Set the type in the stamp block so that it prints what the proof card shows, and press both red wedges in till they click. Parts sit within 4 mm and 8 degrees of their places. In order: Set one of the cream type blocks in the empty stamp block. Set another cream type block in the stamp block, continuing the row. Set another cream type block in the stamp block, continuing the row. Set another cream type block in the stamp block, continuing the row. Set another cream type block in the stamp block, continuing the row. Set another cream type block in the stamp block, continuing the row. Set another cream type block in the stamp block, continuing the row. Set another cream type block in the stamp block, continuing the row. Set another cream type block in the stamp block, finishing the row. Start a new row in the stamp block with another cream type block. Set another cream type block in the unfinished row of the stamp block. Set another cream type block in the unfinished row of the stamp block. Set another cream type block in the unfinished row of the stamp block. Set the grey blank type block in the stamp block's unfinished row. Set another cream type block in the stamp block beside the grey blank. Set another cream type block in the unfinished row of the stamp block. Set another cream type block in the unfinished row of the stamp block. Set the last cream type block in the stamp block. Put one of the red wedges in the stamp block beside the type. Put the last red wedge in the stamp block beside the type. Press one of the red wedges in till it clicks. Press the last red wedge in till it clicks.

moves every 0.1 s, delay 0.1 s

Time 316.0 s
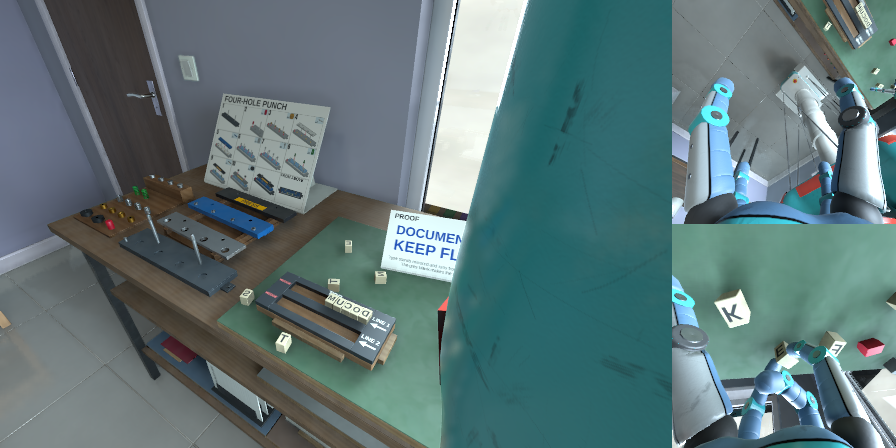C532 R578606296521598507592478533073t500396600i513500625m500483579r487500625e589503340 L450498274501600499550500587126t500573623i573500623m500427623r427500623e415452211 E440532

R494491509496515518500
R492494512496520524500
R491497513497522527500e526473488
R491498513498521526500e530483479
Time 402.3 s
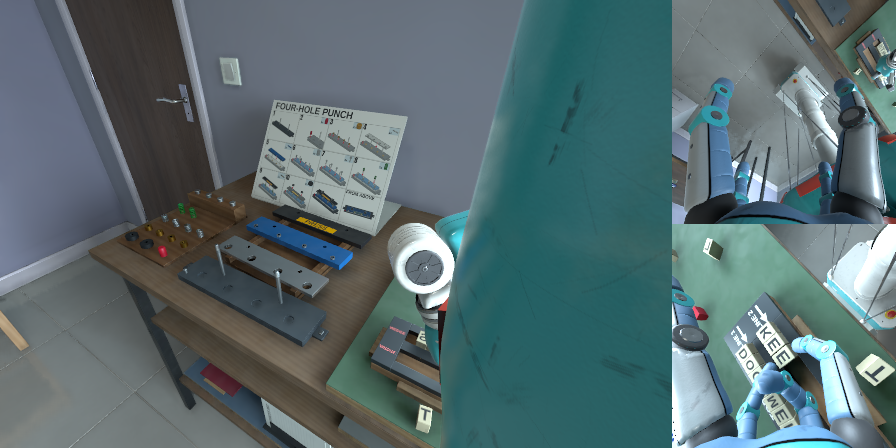C532 R548600312546584472428554543073t500396601i521500624m500483579r480500623e589524326 L450495279501600499549500587126t500573623i573500623m500427623r427500623e415449215 E440532

R501483499i500500499r500500501
R501479499
R500480500r499500499e503490509
R500487500i501500500e501492508
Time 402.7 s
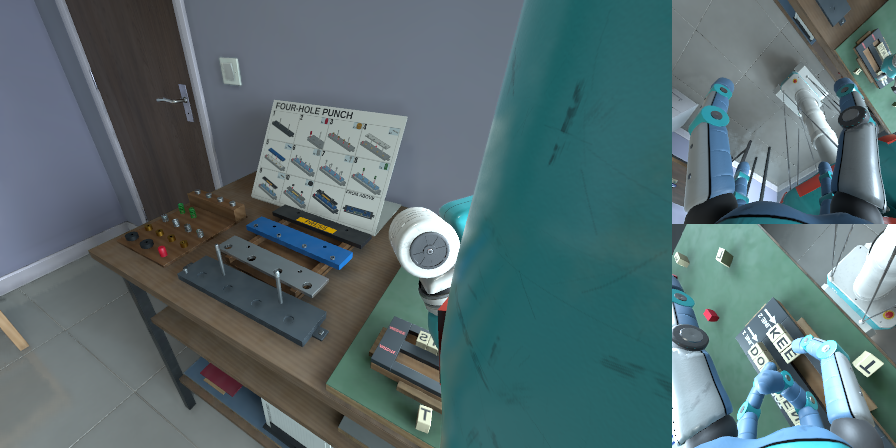C532 R548593312546585472427553543073t500396601i521500623m500483579r479500624e591522327 L450495279501600499549500587126t500573623i573500623m500427623r427500623e415449215 E440532

Ri501500500
R501499499
hold
hold
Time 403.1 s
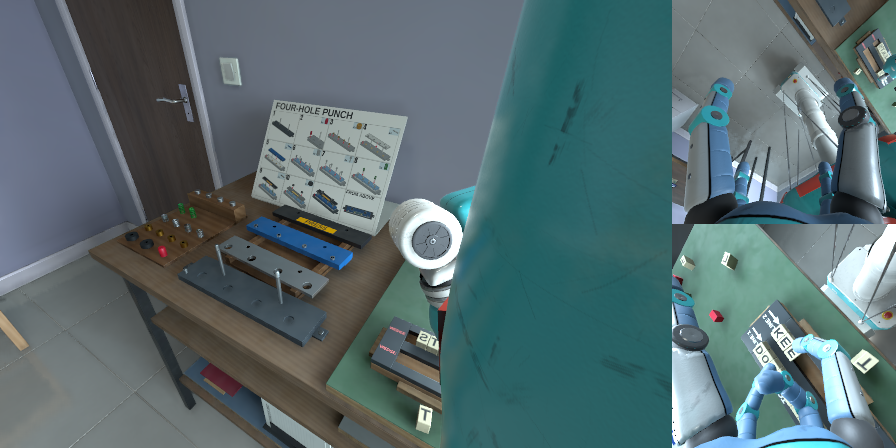C532 R548591312546585472427553543073t500396601i521500623m500483579r478500623e591520329 L450495279501600499549500587126t500573623i573500623m500427623r427500623e415449215 E440532

B499500500
B496500500
B493500500
B492500500
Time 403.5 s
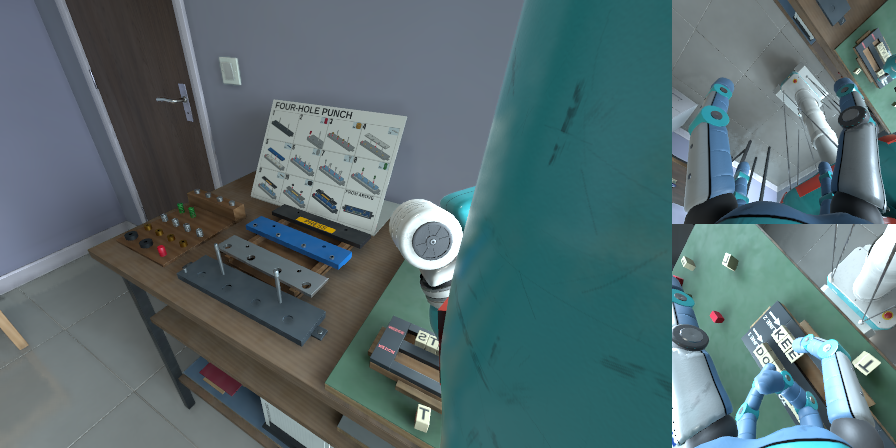C532 R548591312546584472428554543073t500396601i522500623m500483579r478500623e592520329 L450495279501600499549500587126t500573623i573500623m500427623r427500623e416449215 E440532

B492500500
B492500500
B493500500
hold
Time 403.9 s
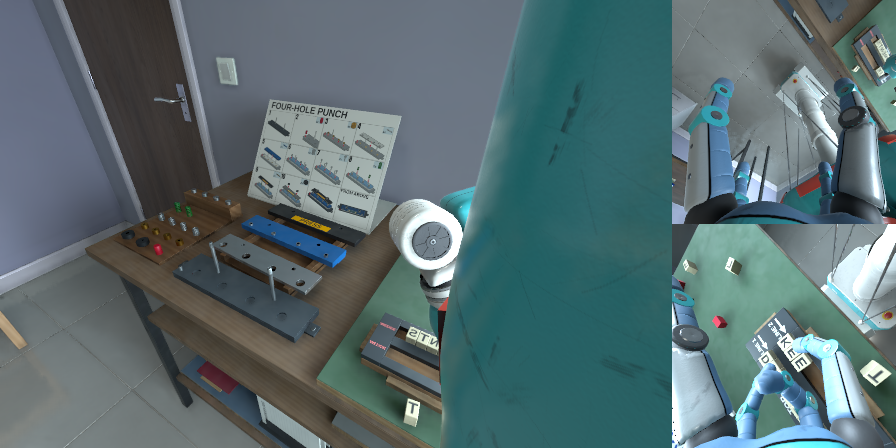C532 R550591313546585472428553543073t500396601i522500623m500483579r478500623e593519330 L452495280501600499549500587126t500573623i573500623m500427623r427500623e417448217 E440532

hold
hold
B499500500
hold
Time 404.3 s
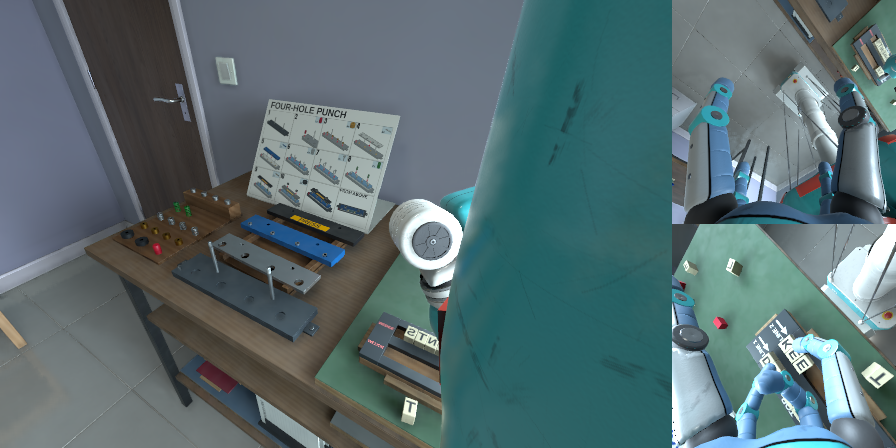C532 R550594308545584472428553545073t500396601i522500623m500483579r478500623e594523324 L451498276501600499551500586126t500573623i573500623m500427623r427500623e416451213 E440532

B498500501
hold
R500499500 B498500501
B497500501
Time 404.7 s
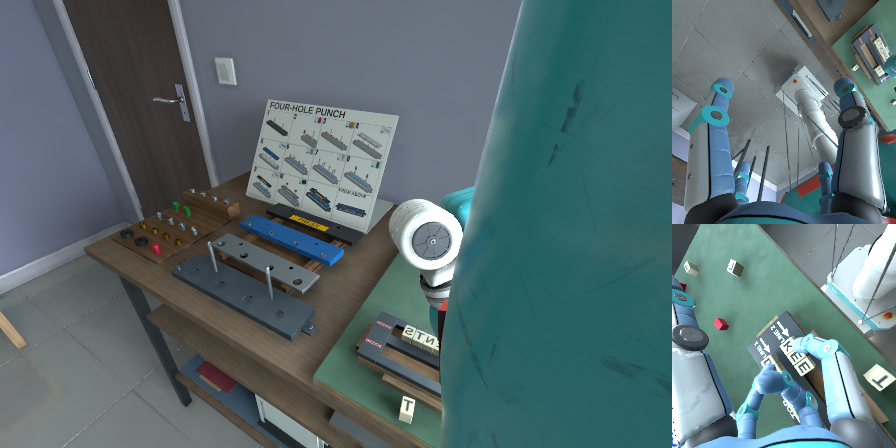C532 R550594308545585472428553545073t500396601i522500623m500483579r478500623e594523324 L451498276501600500551500586126t500573623i573500623m500427623r427500623e416451213 E440532

B497500501
B497500501
B497500501
B496500501
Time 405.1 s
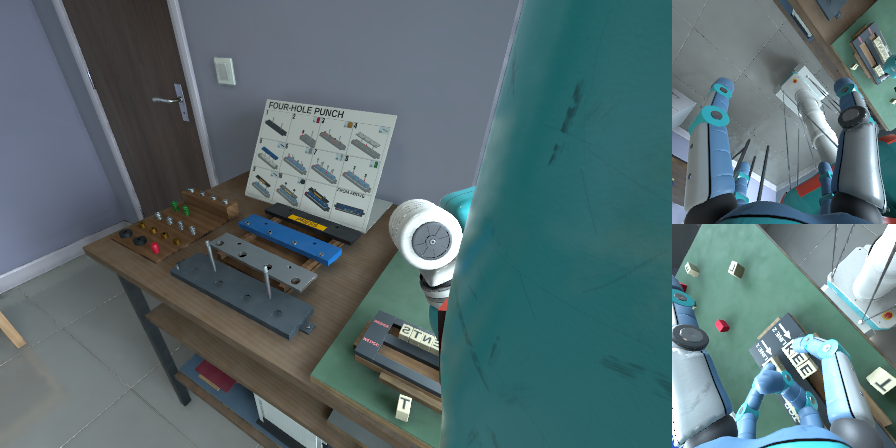C533 R546591307546585472428553544073t500396601i522500623m500483579r478500623e589520324 L447495274501600499550500587126t500573623i573500623m500427623r427500623e412449211 E440532

B496500501
B496500500
B495500500
B495500500
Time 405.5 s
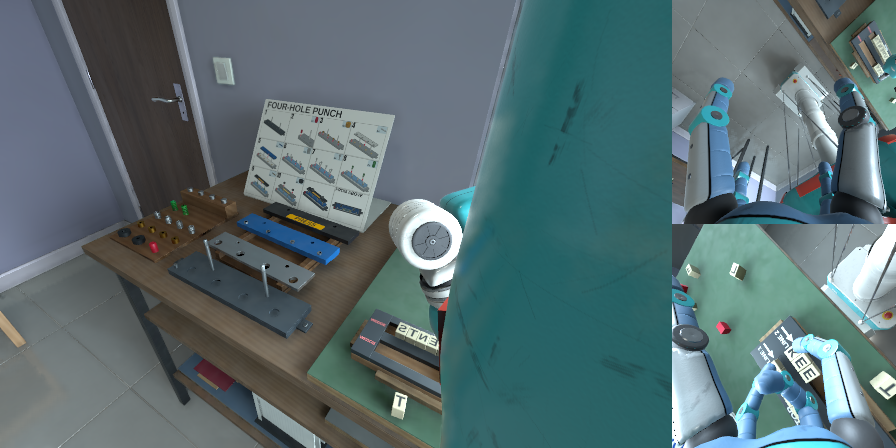C533 R546591307546585472428553544073t500396601i522500623m500483579r478500623e589520324 L447495274501600499550500587126t500573623i573500623m500427623r427500623e412449211 E440532

B495500500
B495500500
B495500500
B495500500
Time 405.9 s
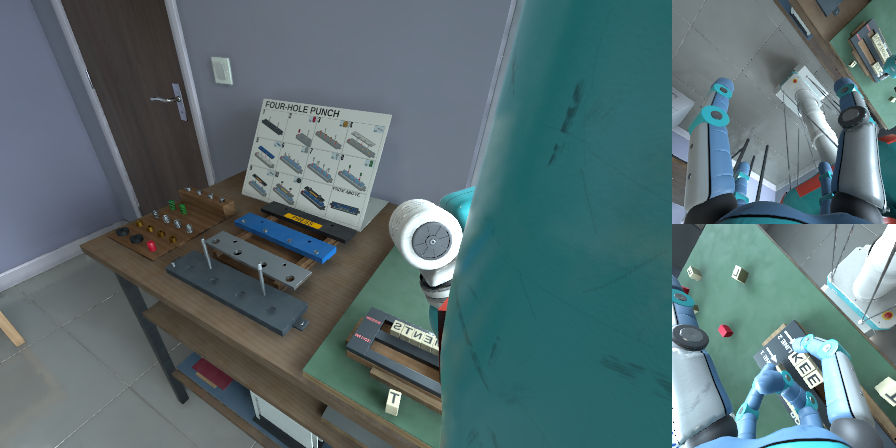C532 R549593304546585472428553544073t500396601i522500623m500483579r478500623e593522321 L451498271501600499550500587126t500573623i573500623m500427623r427500623e416451208 E440532

B495500500
B494500500
B494500500
B495500500
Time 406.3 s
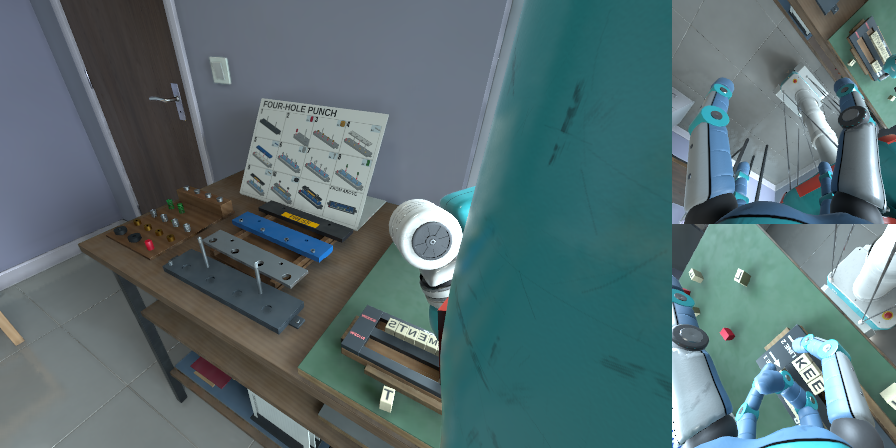C532 R549593309546584472428553544073t500396601i522500623m500483579r478500623e592522326 L450498277501600499550500587126t500573623i573500623m500427623r427500623e415451214 E440532

B495500501
B494500501
B494500500
B495500500
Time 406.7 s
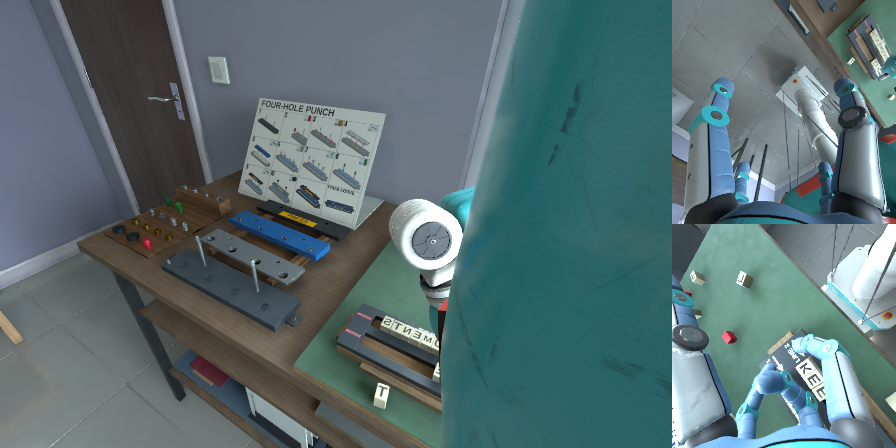C532 R548590310546584472428554544073t500396601i522500623m500483579r478500623e592519327 L450494277501600499550500587126t500573623i573500623m500427623r427500623e415448214 E440532

B495500500
B495500500
B495500500
B495500500
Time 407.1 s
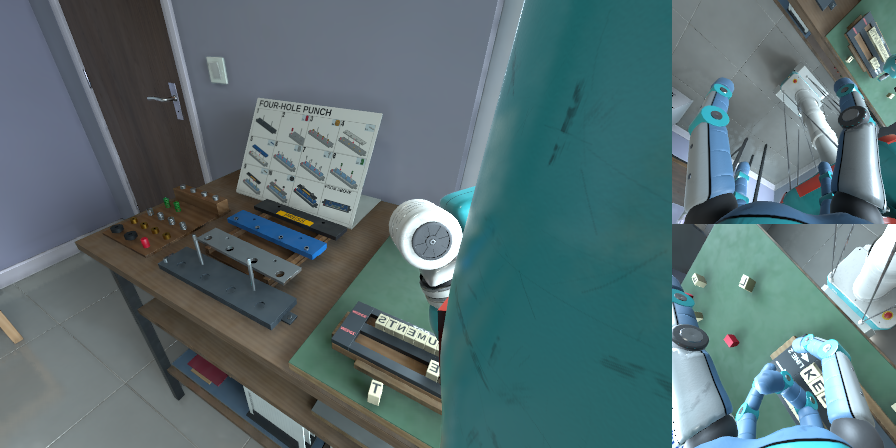C532 R548594308545585472428553544073t500396601i522500623m500483579r478500623e591522325 L449498276501600499550500587126t500573623i573500623m500427623r427500623e414451213 E440532

B495500500
B496500500
B496500500
B496500500
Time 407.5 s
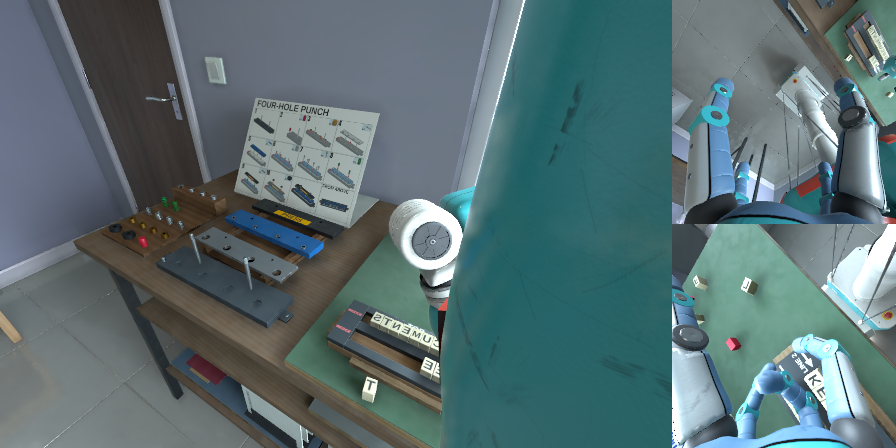C532 R548594309545585472428553545073t500396601i522500623m500483579r478500623e592522325 L449498277501600499551500586126t500573623i573500623m500427623r427500623e414451214 E440532

B497500500
B497500500
B497500500
B497500500
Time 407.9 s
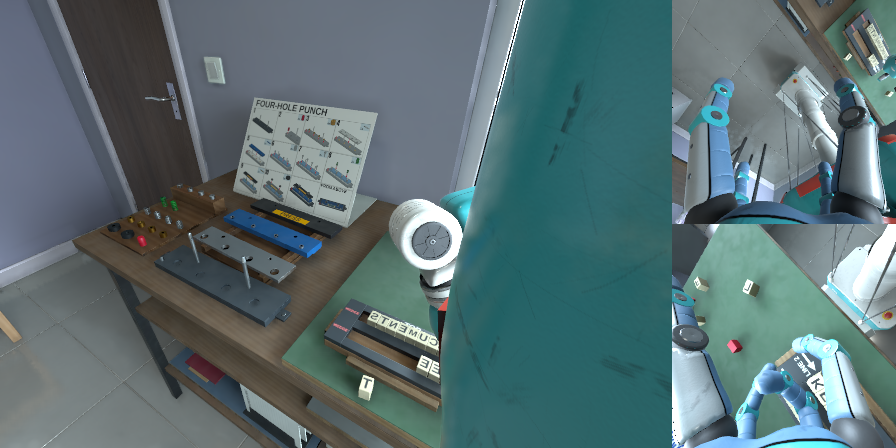C532 R548594309545585472428553545073t500396601i522500623m500483579r478500623e592522325 L449498277501600499551500586126t500573623i573500623m500427623r427500623e414451214 E440532

hold
B498500500
hold
B499500500
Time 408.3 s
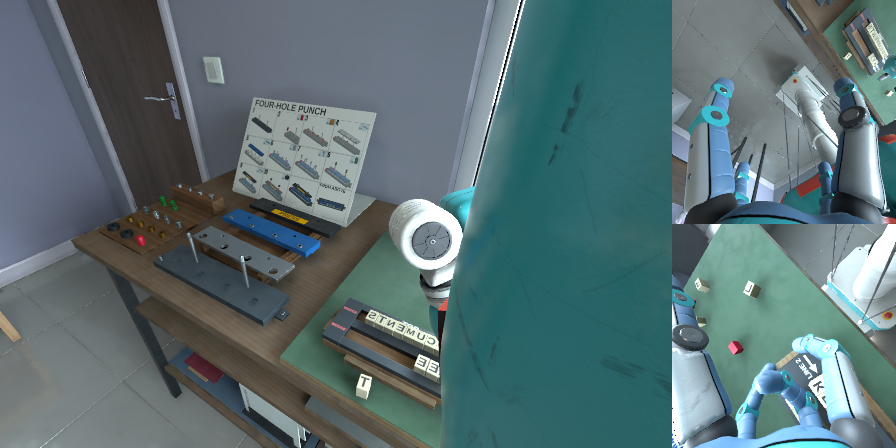C532 R548593309546585473427553543073t500396601i522500623m500483579r478500623e591522327 L450497275501600499548500587126t500573623i573500623m500427623r427500623e416450211 E440532

hold
hold
B496500500
B486500500
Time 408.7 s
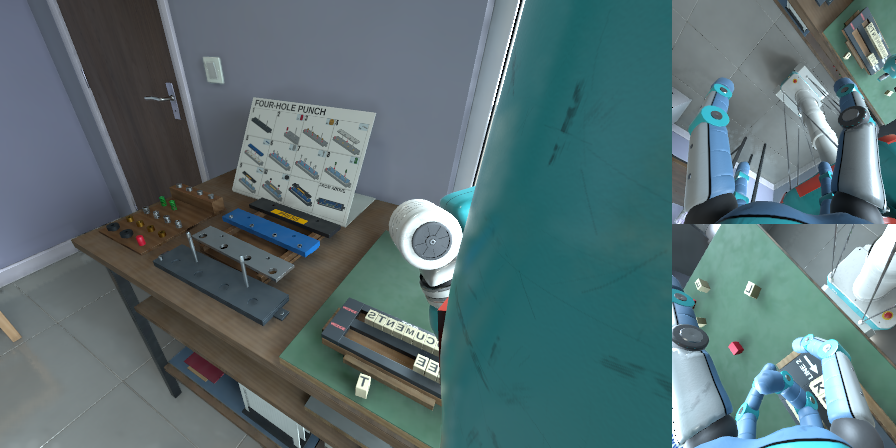C532 R548593309546584473427553543073t500396601i522500623m500483579r478500623e591522327 L450497275501600499548500587126t500573623i573500623m500427623r427500623e416450211 E440532

B473500500
B461500499
B451500499
B444501499
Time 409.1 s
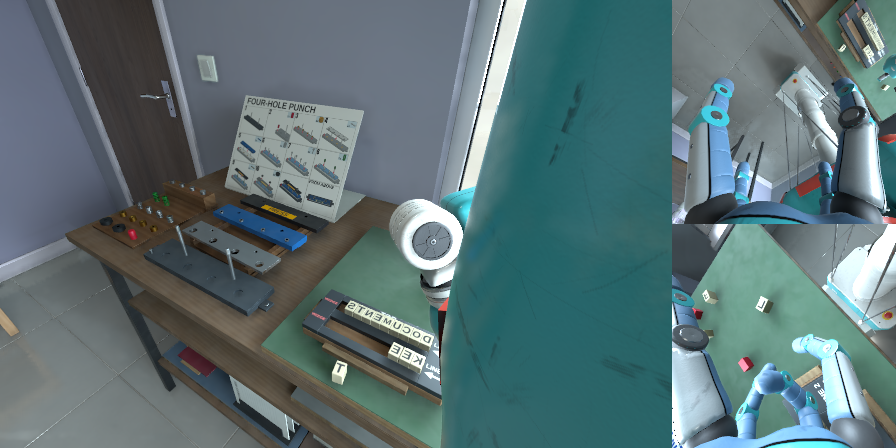C532 R550593306545584471428554545073t500396601i522500623m500483579r478500623e592521324 L451497275501600499551500586126t500573623i573500623m500427623r427500623e413450213 E440532

B440501499
B439501499
B443501500
B451501500
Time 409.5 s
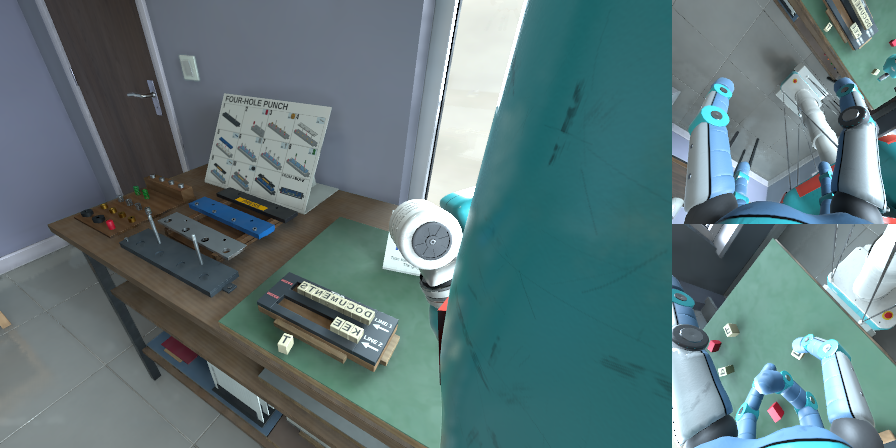C532 R551594305545585472428553544073t500396601i522500623m500483579r478500623e592523323 L452498273501600499550500587126t500573623i573500623m500427623r427500623e415452211 E440532

B462501500
B474501500
hold
hold
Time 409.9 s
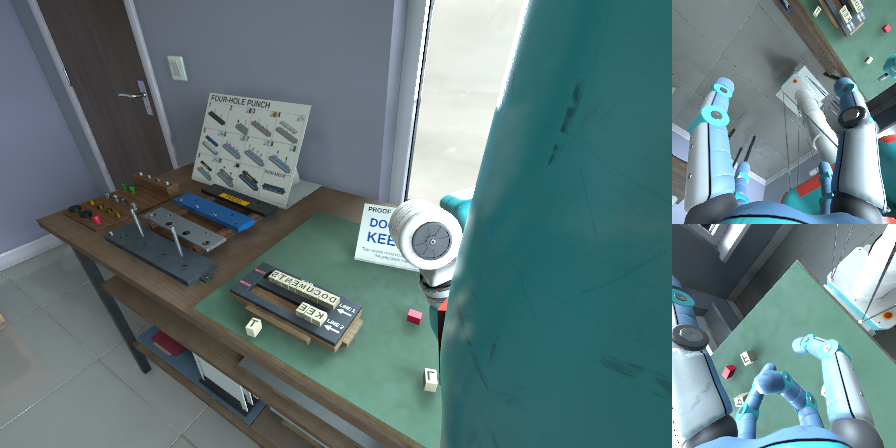C532 R550593308545585472428553544073t500396601i522500623m500483579r478500623e592522325 L451497275501600500550500587126t500573623i573500623m500427623r427500623e415451213 E440532

hold
hold
hold
R505500505502503503500 B500500500
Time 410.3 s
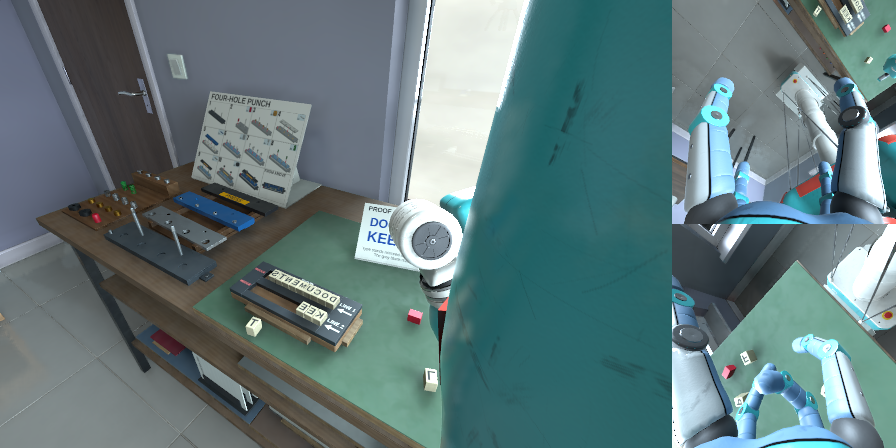C532 R550593308546585472428553544073t500396601i522500623m500483579r478500623e593522325 L451497275501600499550500587126t500573623i573500623m500427623r427500623e416451212 E440532

R508502514504506506500
R516503526507511511500
R522504535511516515500
R526504540514518516500
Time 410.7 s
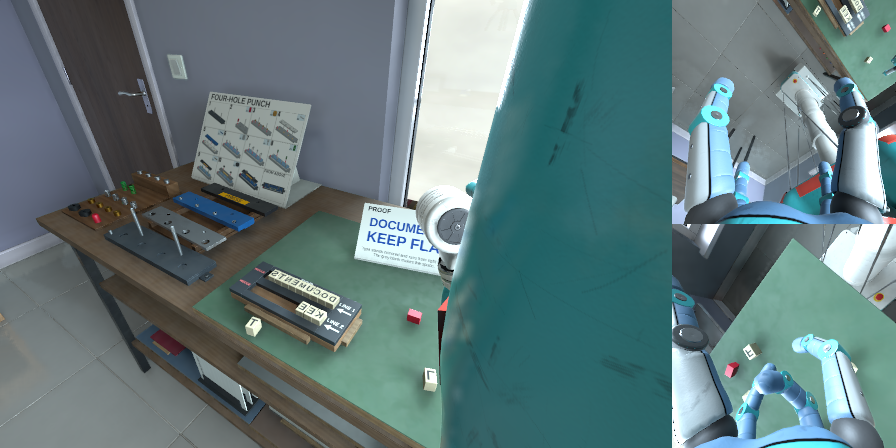C532 R554595317532591474428541557073t500396601i522500623m500483579r478500623e600516324 L451497275501600499550500587126t500573623i573500623m500427623r427500623e416451212 E440532

R526505541515518515500e533472476
R525505542516518514500e528480472
R523504539516517513500
R518503529513513510500
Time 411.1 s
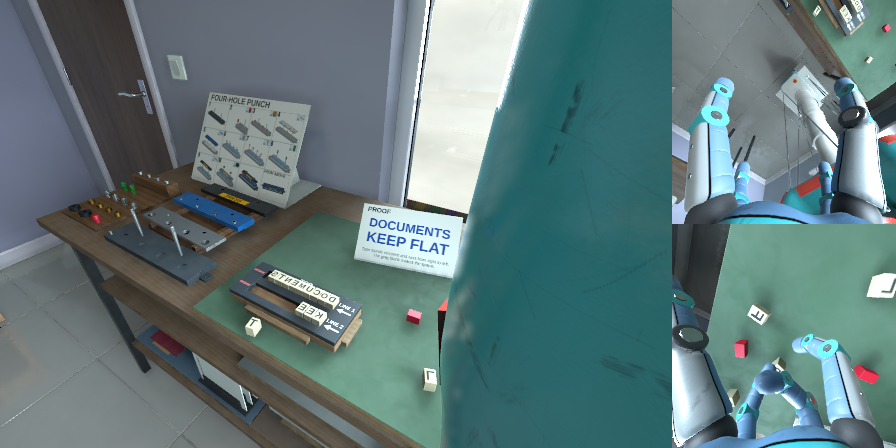C532 R565597336507599491442511580073t500396600i522500623m500483579r478500623e613504315 L451498275501600499550500587126t500573623i573500623m500427623r427500623e416451212 E440532

R512502518509508506500
R506501509505504502500
hold
hold
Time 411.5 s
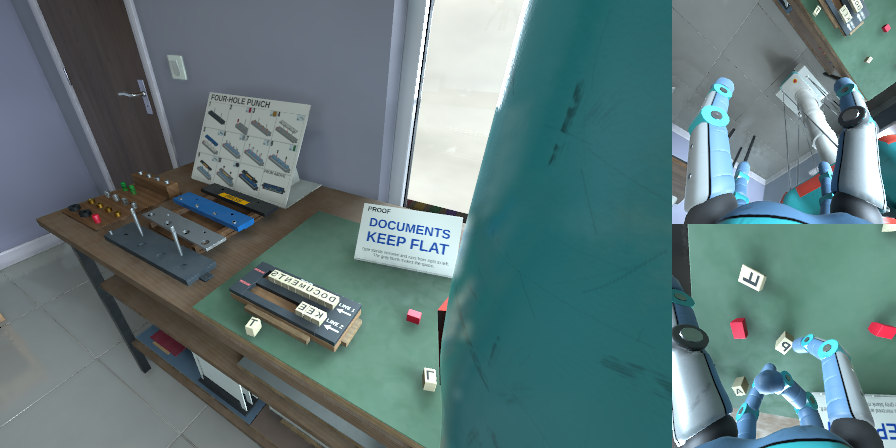C532 R569598343499600503450497587073t500396600i522500623m500483579r478500623e618502309 L451497275501600499550500587126t500573623i573500623m500427623r427500623e416451212 E440532

hold
hold
hold
R499499499
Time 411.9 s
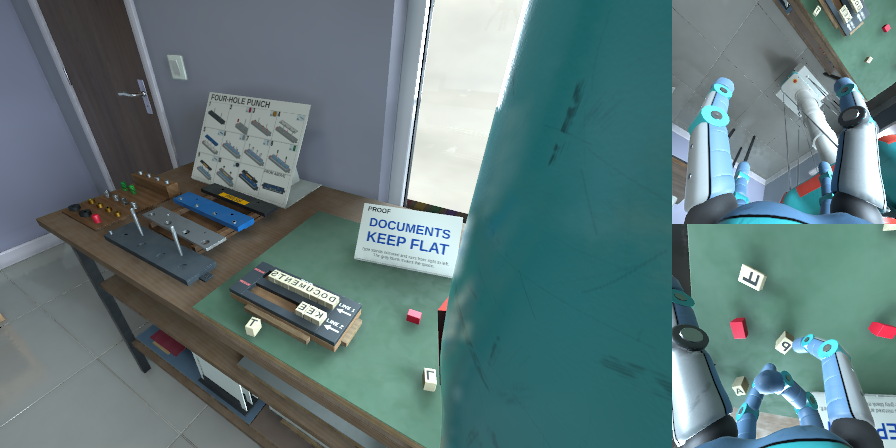C532 R569598343499600503450497587073t500396600i522500623m500483579r478500623e618502309 L451497275501600500550500587126t500573623i573500623m500427623r427500623e416451212 E440532

hold
hold
hold
R500504500500496500500
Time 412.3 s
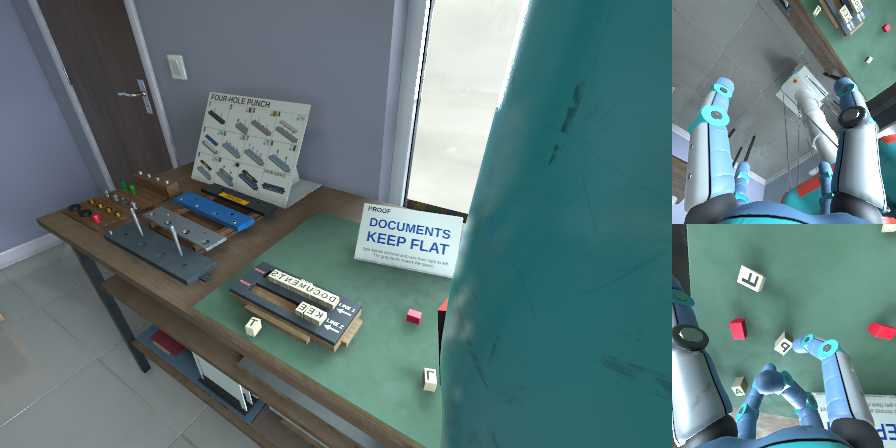C532 R569598343499600503450497587073t500396600i522500623m500483579r478500623e618502309 L451497275501600499550500587126t500573623i573500623m500427623r427500623e416451212 E440532

R500509500500492500500
R501512501500491500500
R501514501500493500500
R501511501500496500500
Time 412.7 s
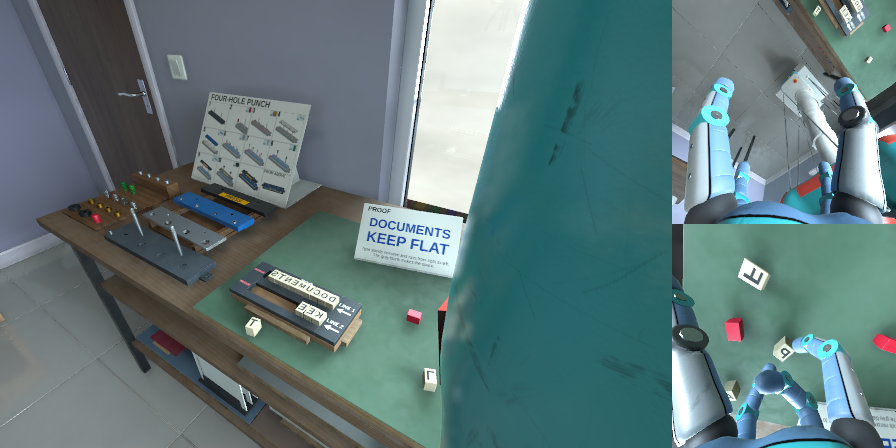C532 R569602343499600502441497581073t500396600i522500623m500483579r478500623e617503310 L451497275501600499550500587126t500573623i573500623m500427623r427500623e416451212 E440532

R500507500
R500503499
hold
hold
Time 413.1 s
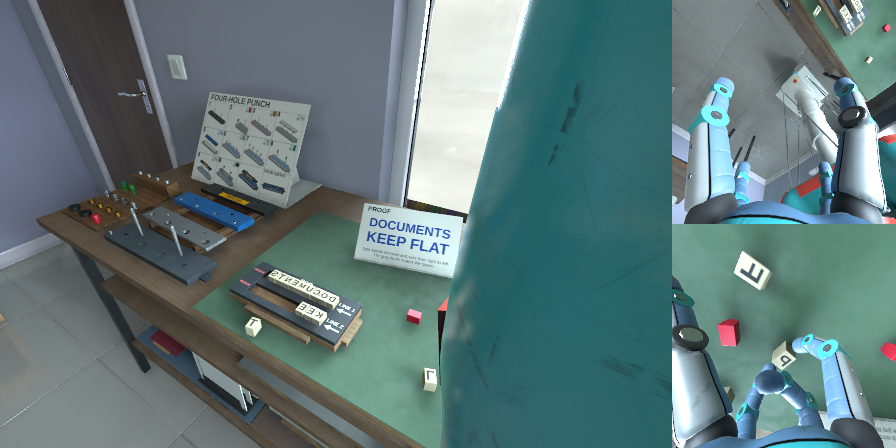C532 R569605343499600502440498580073t500396600i522500623m500483579r478500623e615506310 L451497275501600499550500587126t500573623i573500623m500427623r427500623e416451212 E440532

hold
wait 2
R501499501
hold
hold
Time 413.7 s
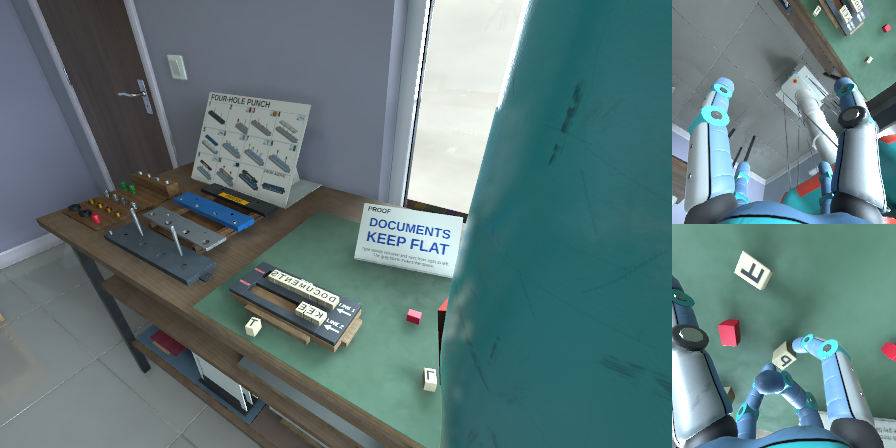C532 R569605343499600502440498580073t500396600i522500623m500483579r478500623e615506310 L451497275501600499550500587126t500573623i573500623m500427623r427500623e416451212 E440532

hold
Ri496500501r504500501
hold
hold
Ri495500499r504500500
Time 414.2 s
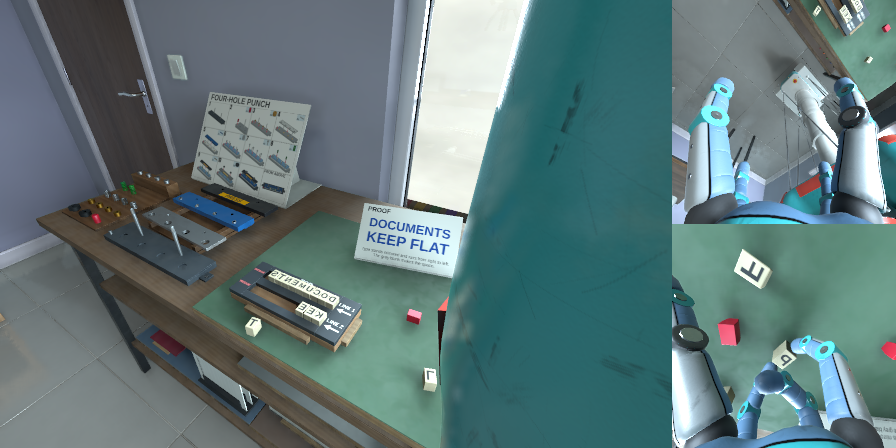C532 R569605343499600502440498580073t500396600i519500624m500483579r481500624e615505310 L451497275501600499550500587126t500573623i573500623m500427623r427500623e416451212 E440532

Ri495500499r505500499
Rr505500499
Ri494500498r506500498
Ri493500498r506500498
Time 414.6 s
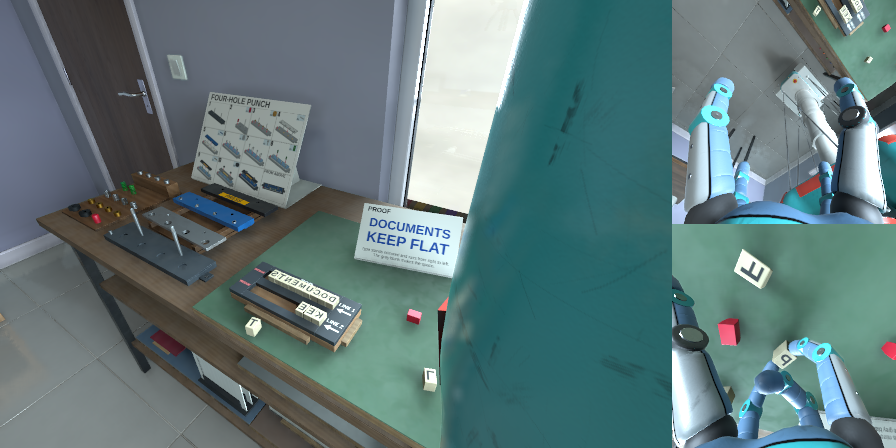C532 R569605343499600502440498580073t500396600i516500624m500483579r483500624e615505310 L451497275501600499550500587126t500573623i573500623m500427623r427500623e416451212 E440532

Ri492500497r507500498
Rr507500497
Rr508500497
hold
R500498500500499500500
R499495500500498500500
R496493499500495500500
R490491500500488500500
R482490501500478500500
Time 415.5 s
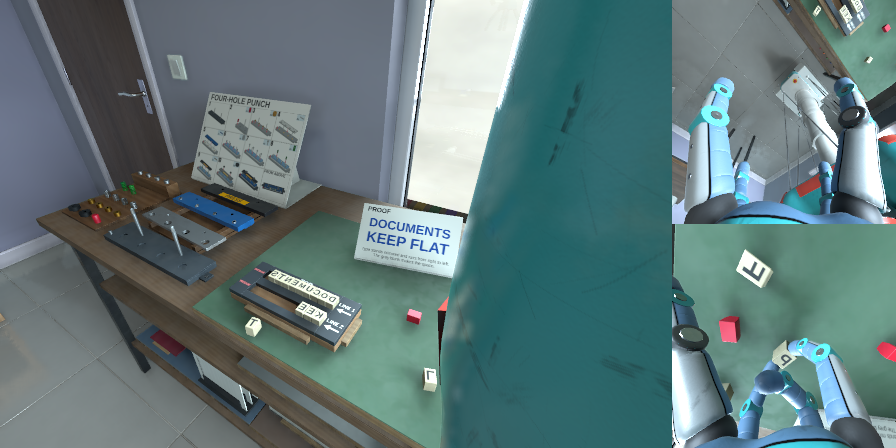C532 R568604343499600502437498578073t500396600i516500624m500483579r484500624e615504311 L451497275501600499550500587126t500573623i573500623m500427623r427500623e416451212 E440532

R472490503500468500500
R465491503500460500500
R460491503499453500500
R457491503499448500500
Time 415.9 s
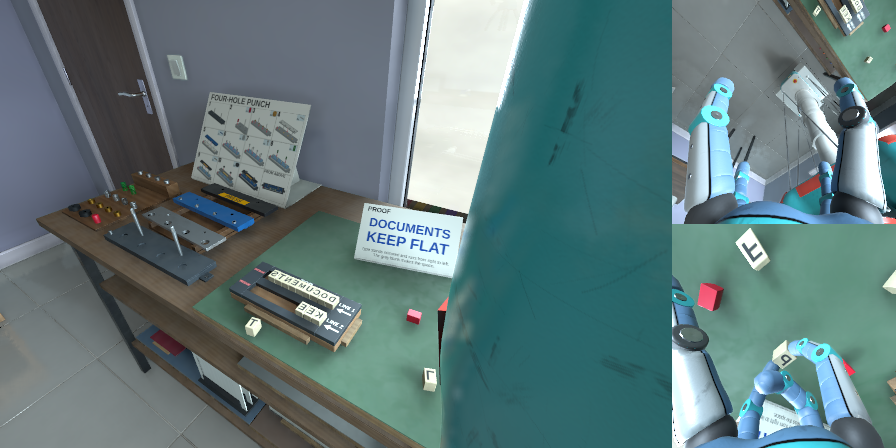C532 R557600344498600502410498543073t500396600i516500624m500483579r484500624e610502322 L451497275501600500550500587126t500573623i573500623m500427623r427500623e416451212 E440532

R455492503500446500500
R455492503500446500500
R455493504499446500500
R454493504499445500500
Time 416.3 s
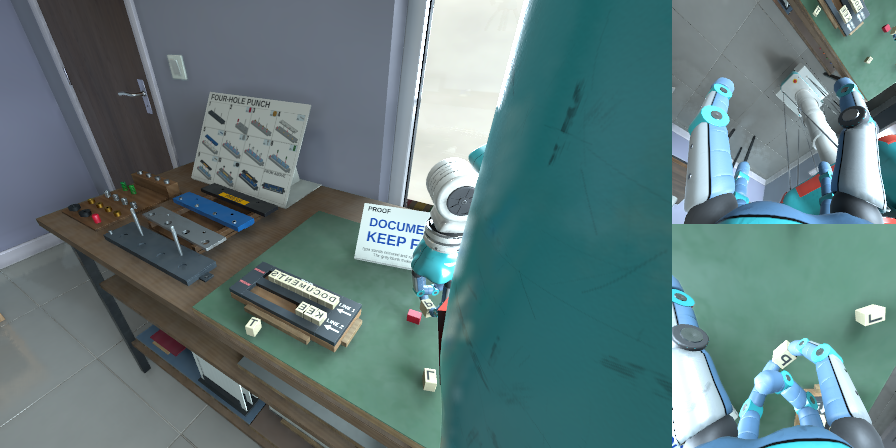C532 R537597345498600501406498466073t500396600i516500624m500483579r484500624e597502337 L451497275501600500550500587126t500573623i573500623m500427623r427500623e416451212 E440532

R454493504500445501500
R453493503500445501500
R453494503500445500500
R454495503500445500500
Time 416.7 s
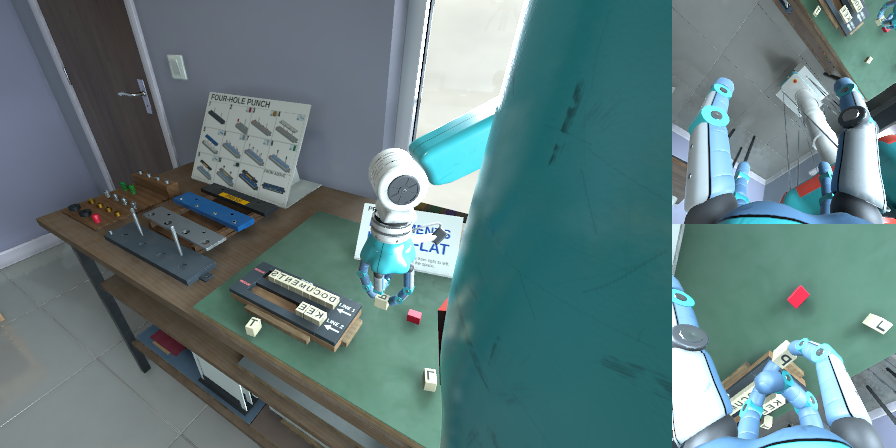C532 R517595346498600500460499408073t500396600i516500624m500483579r484500624e581505346 L451497275501600500550500587126t500573623i573500623m500427623r427500623e416451212 E440532

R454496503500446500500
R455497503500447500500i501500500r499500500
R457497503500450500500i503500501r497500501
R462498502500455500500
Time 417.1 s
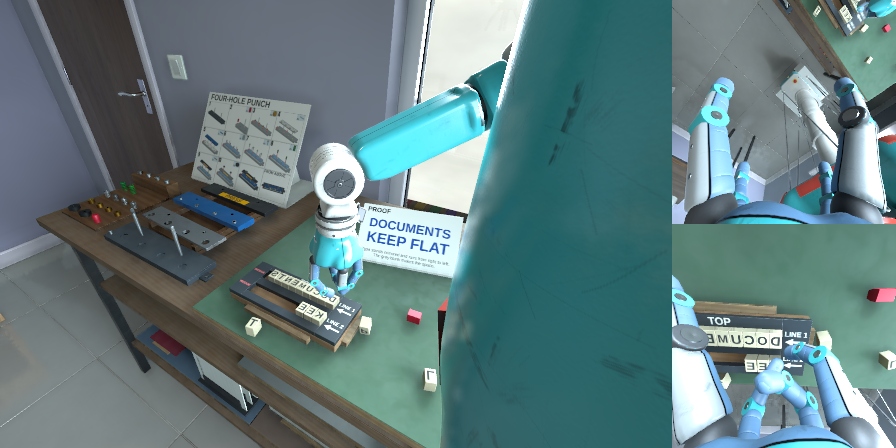C532 R497594347499600499538500407073t500396600i510500622m500483579r490500622e563508351 L451497275501600500550500587126t500573623i573500623m500427623r427500623e416451212 E440532

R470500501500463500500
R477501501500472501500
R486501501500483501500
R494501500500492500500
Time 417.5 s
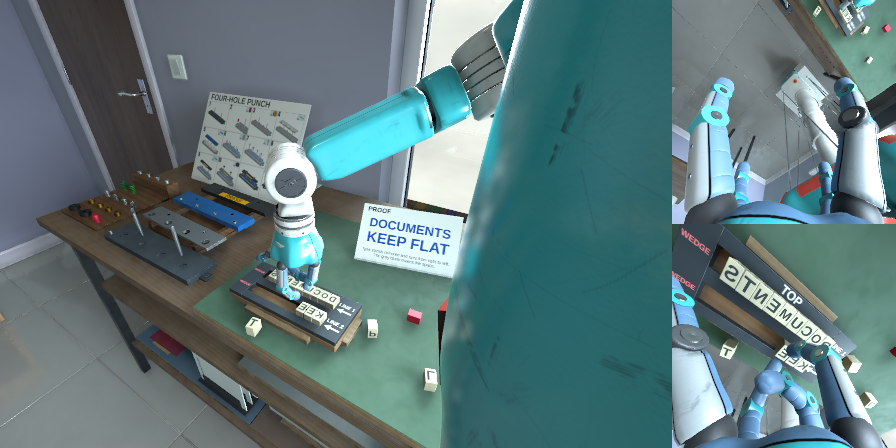C532 R483594348499600499581500442073t500396600i513500623m500483579r487500623e549509352 L451497275501600499550500587126t500573623i573500623m500427623r427500623e416451212 E440532

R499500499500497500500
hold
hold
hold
